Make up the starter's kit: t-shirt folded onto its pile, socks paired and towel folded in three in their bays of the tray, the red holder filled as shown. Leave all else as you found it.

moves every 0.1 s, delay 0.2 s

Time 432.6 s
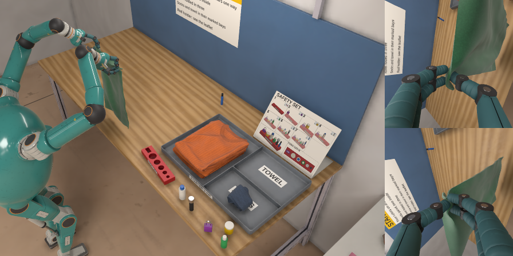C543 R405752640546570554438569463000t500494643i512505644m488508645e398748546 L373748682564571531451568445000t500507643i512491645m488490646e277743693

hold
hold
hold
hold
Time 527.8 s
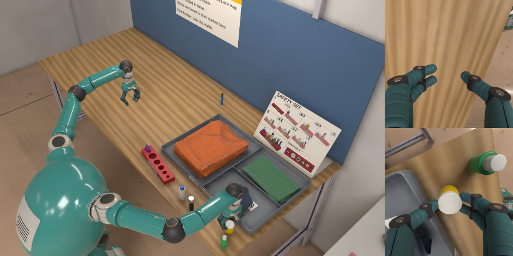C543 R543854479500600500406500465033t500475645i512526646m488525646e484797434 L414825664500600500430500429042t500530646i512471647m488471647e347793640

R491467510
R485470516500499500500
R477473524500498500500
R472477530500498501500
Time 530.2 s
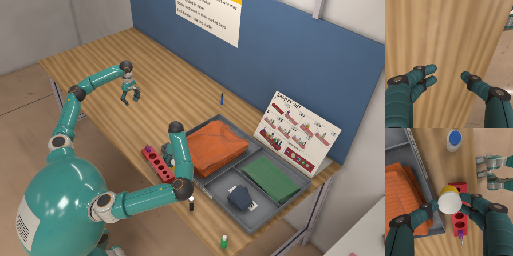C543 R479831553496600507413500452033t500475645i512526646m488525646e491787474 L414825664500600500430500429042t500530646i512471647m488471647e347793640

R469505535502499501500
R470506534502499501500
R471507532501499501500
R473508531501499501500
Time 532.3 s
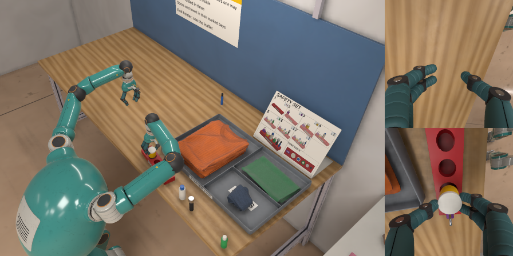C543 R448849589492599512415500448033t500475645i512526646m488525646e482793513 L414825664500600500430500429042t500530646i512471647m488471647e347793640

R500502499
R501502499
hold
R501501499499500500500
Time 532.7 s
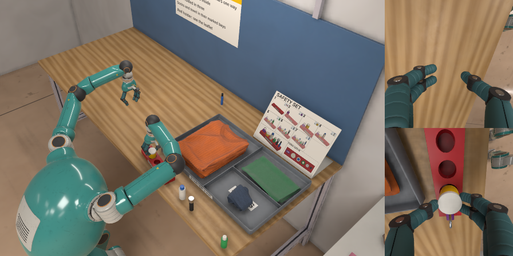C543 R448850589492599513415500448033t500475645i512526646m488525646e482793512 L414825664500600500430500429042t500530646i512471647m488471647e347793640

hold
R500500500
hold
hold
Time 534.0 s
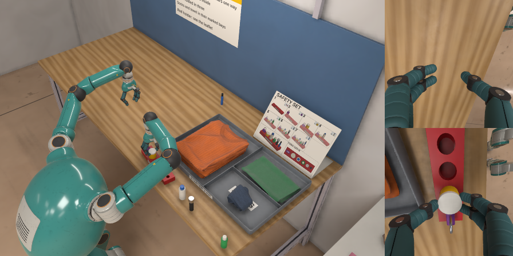C543 R448851590498600502415500448033t500475645i512526646m488525646e478792519 L414825664500600500430500429042t500530646i512471647m488471647e347793640

R500504501499500499500
R500504500
R500504500
hold
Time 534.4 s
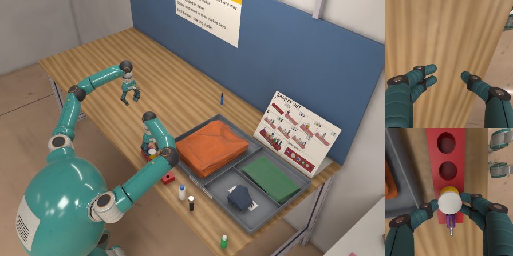C543 R448852590500600500415500448033t500475645i512526646m488525646e476792521 L414825664500600500430500429042t500530646i512471647m488471647e347793640

hold
hold
R499502500
R499504500
R500505500
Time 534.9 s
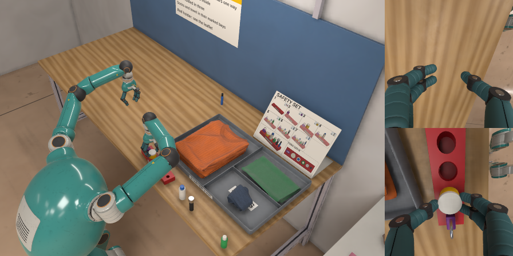C543 R448853590500600500415500448033t500475645i512526646m488525646e476793521 L414825664500600500430500429042t500530646i512471647m488471647e347793640

R500504500
R500503500
R500503500
hold
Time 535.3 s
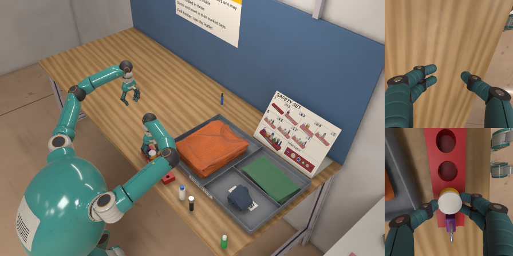C543 R448855590500600500415500448033t500475645i512526646m488525646e476794521 L414825664500600500430500429042t500530646i512471647m488471647e347793640

R500502500
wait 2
Rt500509498i500492498m500492498
Rt500499500i500499500m500499500
Rt500498500i500501500m500501500
Rt500498500i500503500m500503500
hold
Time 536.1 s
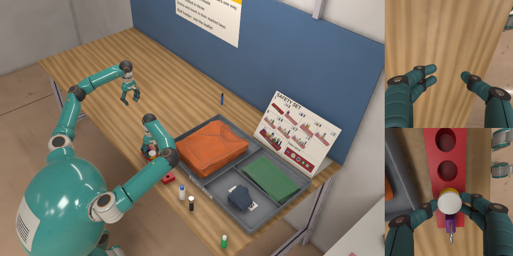C543 R447856590500600500415500448035t500473645i512526646m488525646e476794521 L414825664500600500430500429042t500530646i512471647m488471647e347793640

hold
Rt500497500i500503500m500503500
R500499500
Rm500503500
Rt500498500
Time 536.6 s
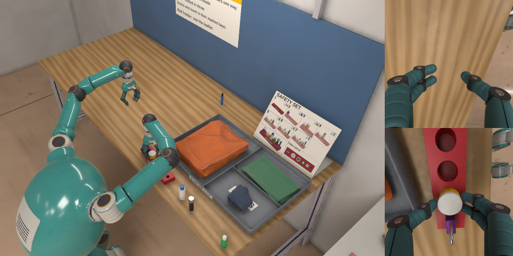C543 R448856590500600500415500448040t500472645i512529647m488528646e476794521 L414825664500600500430500429042t500530646i512471647m488471647e347793640

R500495500t500497500i500502500m500502500
R501486500m500502500
R502480498m500502500
R503478495
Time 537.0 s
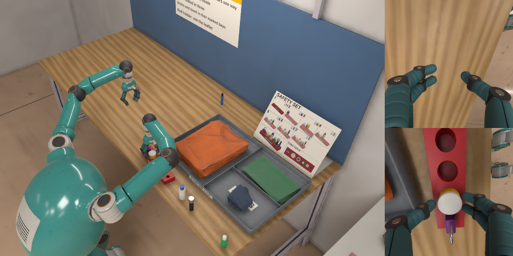C543 R448855590500600500415500448045t500468645i512531647m488531646e476794521 L414825664500600500430500429042t500530646i512471647m488471647e347793640

R508479488
R514481479
R519484470
R524487463
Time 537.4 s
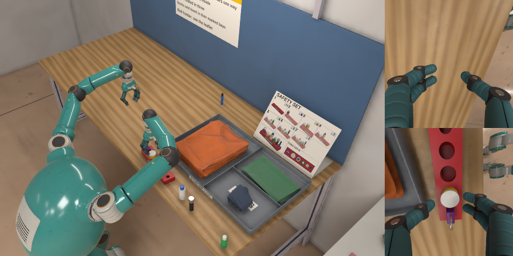C543 R449846588500600500415500448049t500467645i512532647m488532646e477789518 L414825664500600500430500429042t500530646i512471647m488471647e347793640

R525491461e518494459
R525494461e515495459
R524496463
R523499466
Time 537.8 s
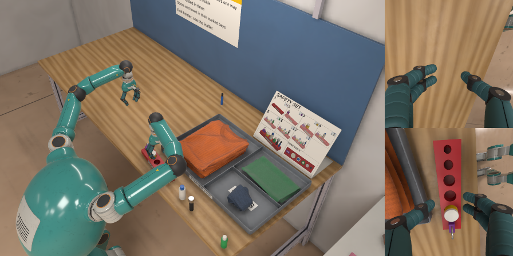C543 R459840573500600500415500448049t500467645i512532647m488533646e485786502 L414825664500600500430500429042t500530646i512471647m488471647e347793640

R522500467
R521500468
R522500468
R522500467
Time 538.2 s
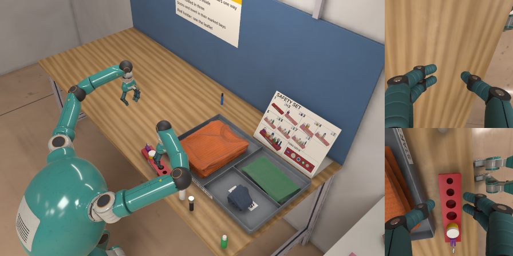C543 R469839557500600500415500448049t500467645i512532647m488533646e490787485 L414825664500600500430500429042t500530646i512471647m488471647e347793640

R522500467e501502463
R523500467e499502464
R522500469e497501466
R520500471
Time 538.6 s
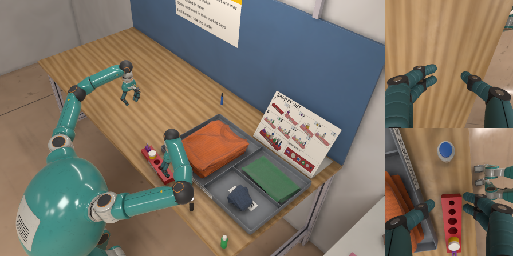C543 R479839542500600500415500448049t500467645i512532647m488533646e491788469 L414825664500600500430500429042t500530646i512471647m488471647e347793640

R516499476
R512500483
R508500490
hold
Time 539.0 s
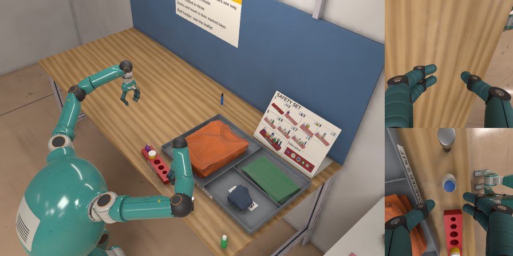C543 R487839529499600500415499448049t500467645i512532647m488533646e490789455 L414825664500600500430500429042t500530646i512471647m488471647e347793640

hold
R500500500
hold
R500502499
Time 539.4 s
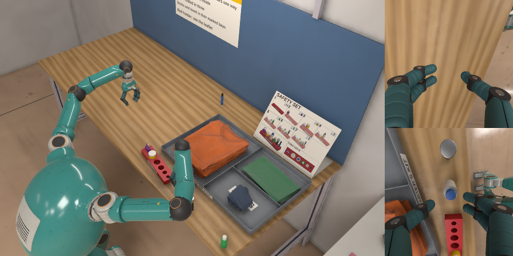C543 R490839527500600499415499448049t500467645i512532647m488533646e489790453 L414825664500600500430500429042t500530646i512471647m488471647e347793640

R500505499
R500509499
R500514498
R500517498i500499500m500499500
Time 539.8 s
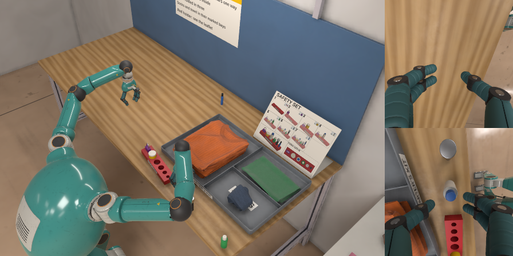C543 R490841527500600500415499448049t500467645i512532647m488533646e489790452 L414825664500600500430500429042t500530646i512471647m488471647e347793640

R500517499
R500517499t500501500
R500516500t500506499i500496499m500496499
R499513500t500501500i500499500m500499500
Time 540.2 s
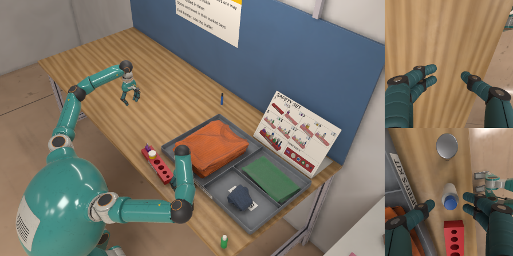C543 R490848526500600499415499448048t500467645i512532647m488532646e490792451 L414825664500600500430500429042t500530646i512471647m488471647e347793640

R499509500t500505499i500495499m500495499
R500505500t500501500i500499500m500499500
R500502500t500505500i500496500m500496500
Rt500498501i500501501m500501501
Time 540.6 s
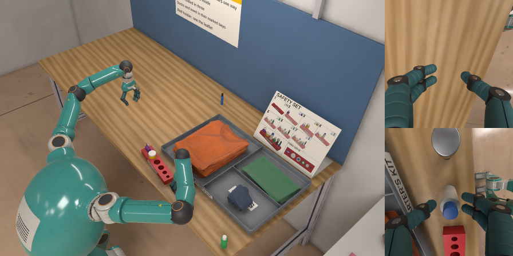C543 R489853526500600499415499448041t500471644i512529646m488529646e490794451 L414825664500600500430500429042t500530646i512471647m488471647e347793640

hold
Rt500500501i500499500m500500501
Rt500505499i500496499m500496499
Rt500501500i500498500m500498500
Rt500504499i500496499m500495499
Rt500504501i500496501m500496501
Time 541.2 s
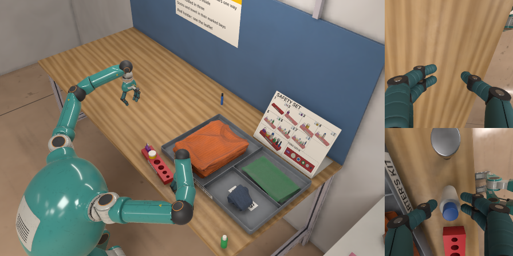C543 R489853526500600499415499448038t500472645i512527646m488528647e490794451 L414825664500600500430500429042t500530646i512471647m488471647e347793640

Rm500496500
Rt500504501i500496501m500496501
Rt500505500i500495500m500495500
Rt500500499i500499500m500498500
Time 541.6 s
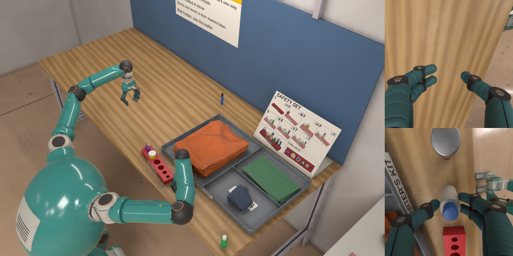C543 R489853526500600499415499448030t500476645i512523647m488523647e490794451 L414825664500600500430500429042t500530646i512471647m488471647e347793640

Rt500508497i500494498m500495498
Rt500515494i500488496m500489496
Rt500521492i500484495m500485495
Ri500485495m500486495
Ri500485495m500485495
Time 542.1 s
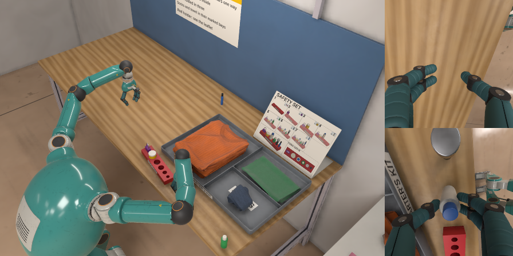C543 R489853526500600499415499448026t500478645i512521647m488521647e490794451 L414825664500600500430500429042t500530646i512471647m488471647e347793640

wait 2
R500491500
R500482501
R499476504501500500500
R496474508
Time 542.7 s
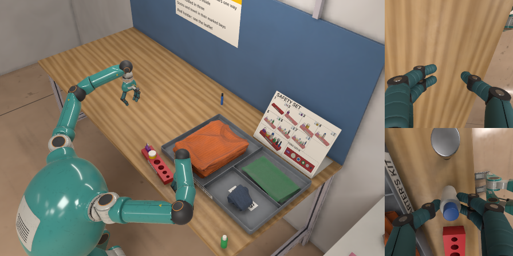C543 R489852526500600499415499448025t500479645i512521647m488521647e490794451 L414825664500600500430500429042t500530646i512471647m488471647e347793640

R491476517502500501500e500489514
R485480526503500502500
R480485532503500502500
R477491534503500502500
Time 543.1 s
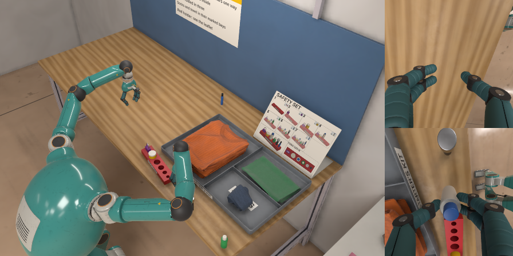C543 R487841530499600502415500448025t500479645i512521647m488521647e490790454 L414825664500600500430500429042t500530646i512471647m488471647e347793640

R477496534503500502500
R478498533503500502500
R478500533503500502500e499496530
R478500534503500502500e498497530
